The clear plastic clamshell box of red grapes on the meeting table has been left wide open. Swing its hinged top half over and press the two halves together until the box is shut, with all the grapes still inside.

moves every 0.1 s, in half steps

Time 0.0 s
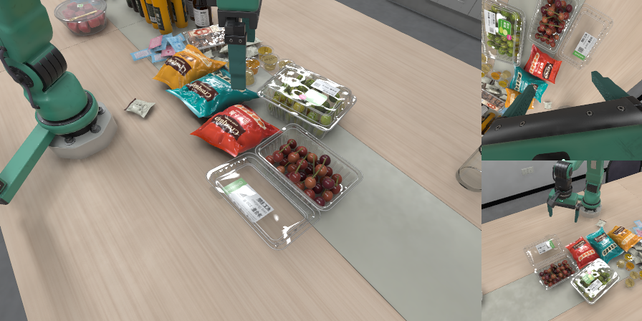C554 R500567347500600500487500401110

R500500500500500500460
R494508499500502498460
R488522498499504494460
R473544493496508488460
R461568491494512483460
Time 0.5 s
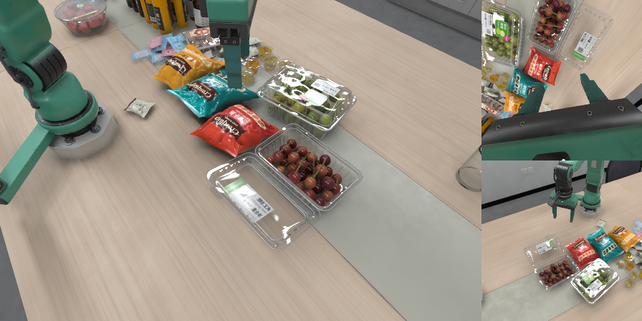C554 R497572346504600499484499401062

R448586487493514477460
R442598485492518473460
R437602484492518471470
R438604486492520471500
R435604484492520471500
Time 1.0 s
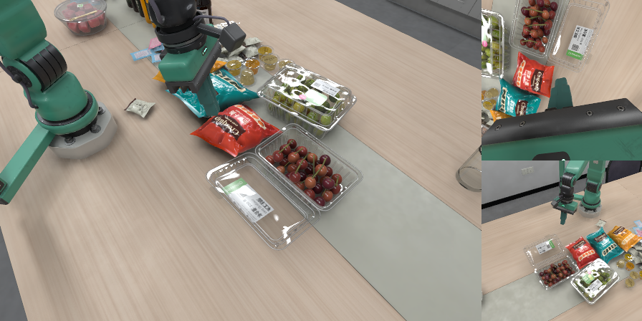C554 R485593343523597491471498404000

R435606484492520473500
R437602484492520473500
R440598486492520473500
R448582487493516477500
R460564489494512483500
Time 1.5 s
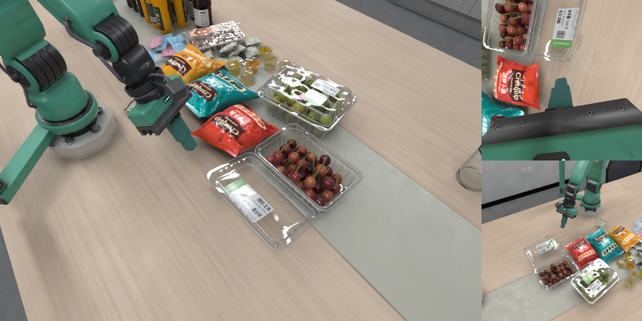C554 R472613340539590481458500409000

R475540491496508488500
R487522496
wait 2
R500500498500500500500
hold
R502502498
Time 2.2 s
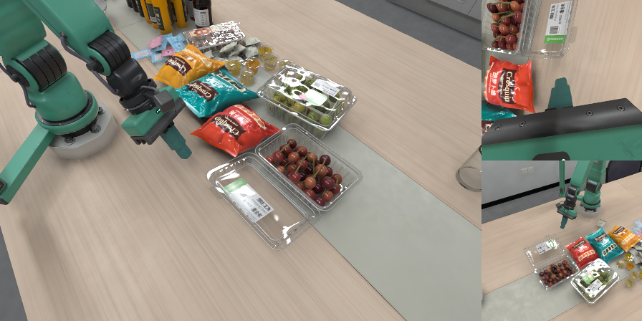C554 R470617339542588479455500411000

R509516495500500498500
R519532490498500496500
R532552484495500491500
R542564479492500483500
R547570476487500475500
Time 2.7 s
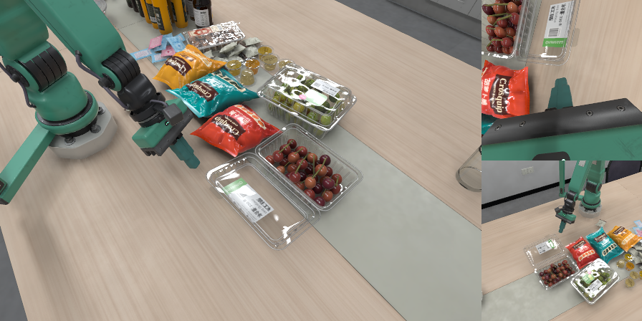C554 R475625337546586477455500411000

R549564476486500472500
R547556476489500475500
R546542478492500483500
R536518481
R527492487
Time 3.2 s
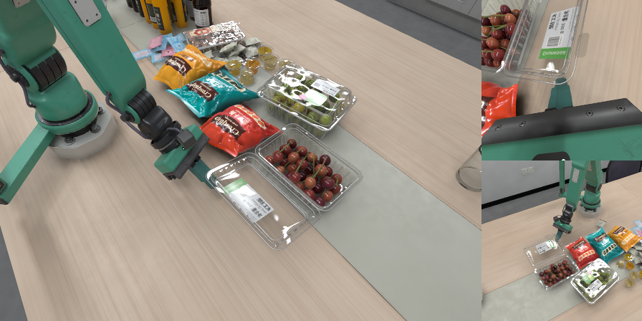C554 R485636332558576471455500411000

R511466495
R504448499
R502430504
R507416509500498500500
R520406518500494500500
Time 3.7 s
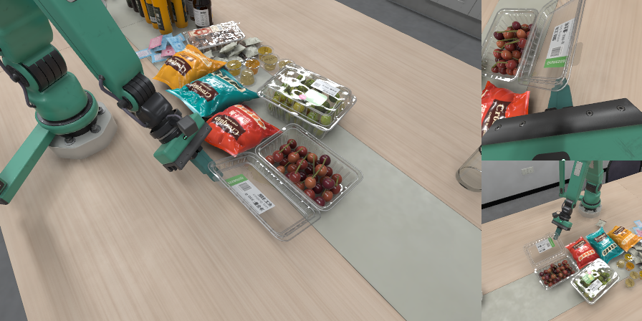C554 R486625332559575471455500410000

R534402528500490500500
R553406538503486508500
R572414541506482517500
R590430541509482525500
R604446537510482529500
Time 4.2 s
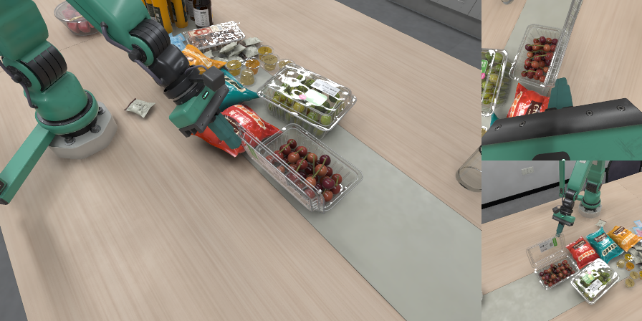C554 R498606338555581479465500406000

R613466536510484531500
R617484533510486531500
R619504533510486529500
R619520531508488529500
R615538530508488529500
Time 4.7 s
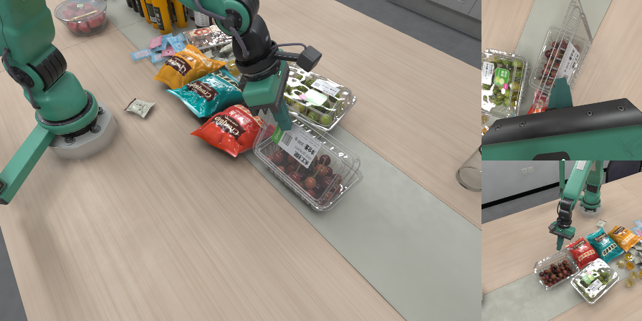C554 R523602345537592490475500403000

R607552529508490529500
R590566529506492528500
R574572527505492526500
R551568522505494522500
R534554516502496516500
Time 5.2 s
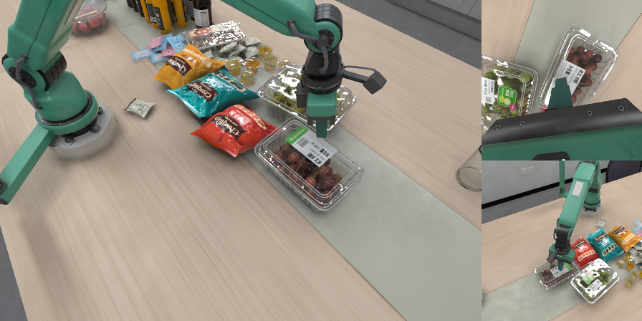C554 R541616351517598497481500402000

R517532508501498508500
hold
R502504500
hold
R500500500500500500500
R500500500
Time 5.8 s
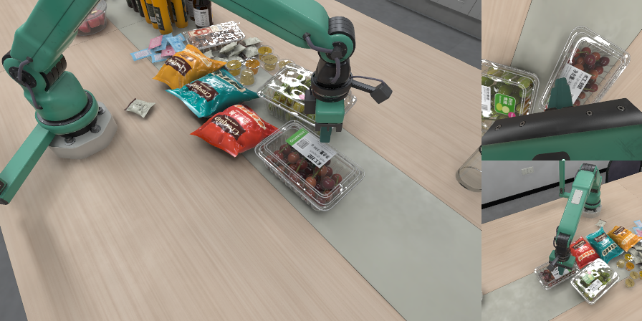C554 R543620352514599498482500402000

R500506500
R500518500
R498528500
R498534500
R498534500
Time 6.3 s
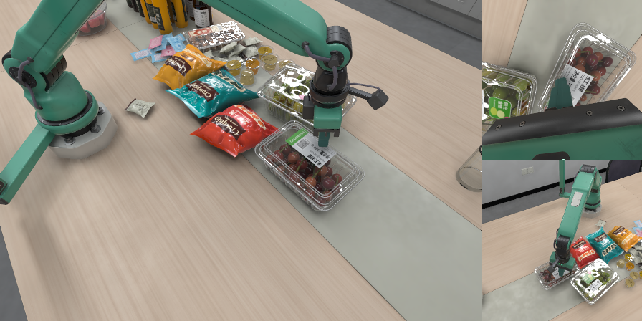C554 R543624352514599498482500402000

R496534501
R496528501
hold
R496522501
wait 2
R498494500
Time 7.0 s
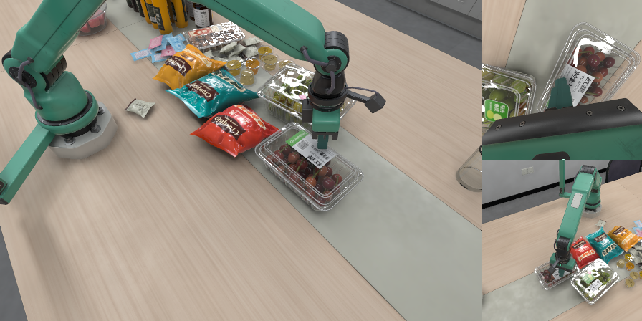C554 R543626352515599497482500402000

R498470500
R500466500
R502470500
hold
hold
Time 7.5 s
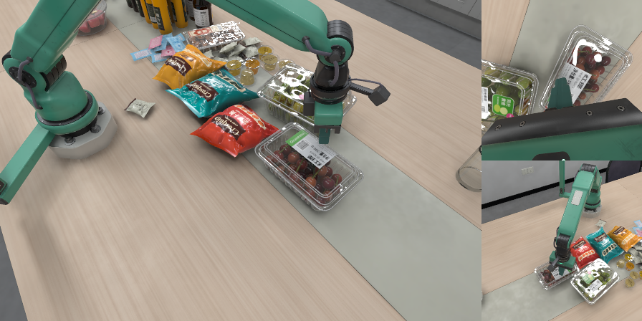C554 R543621352514599498482500402000

hold
hold
R488472502500500500540
R474440503500500500540
R463408507500500500540
R455398508500500500540
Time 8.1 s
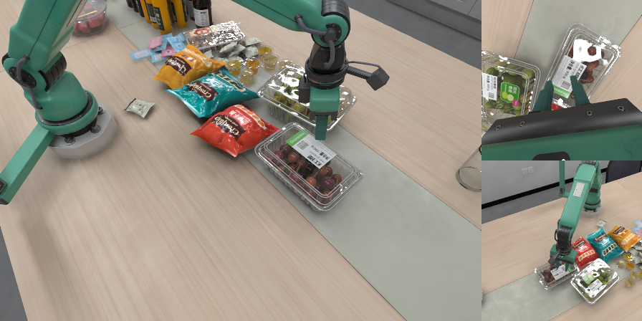C554 R539611353514599498482500402045

R459406507500500500540
R467424506500500500540
R478454503500500502537
hold
hold
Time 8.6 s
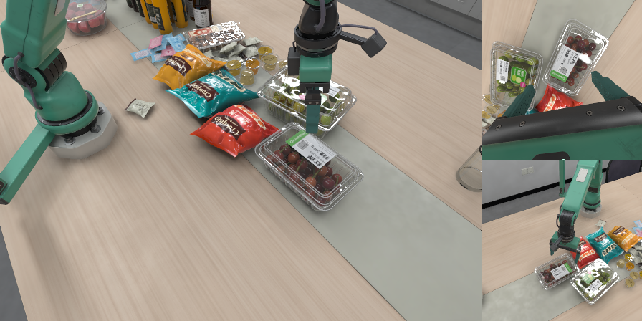C554 R533599353514599498482500402110

hold
hold
hold
hold
hold
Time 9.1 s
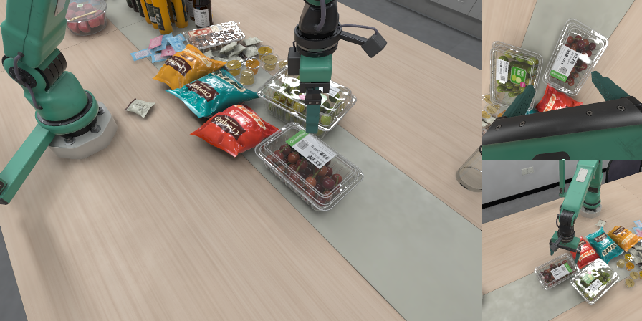C554 R533599353513599498482500402110

hold
hold
hold
hold
hold
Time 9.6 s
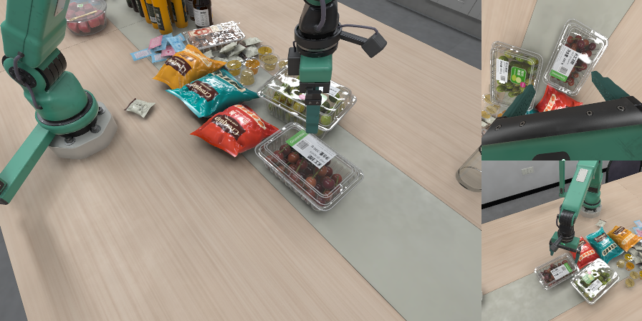C554 R533599353513599498482500402110

done
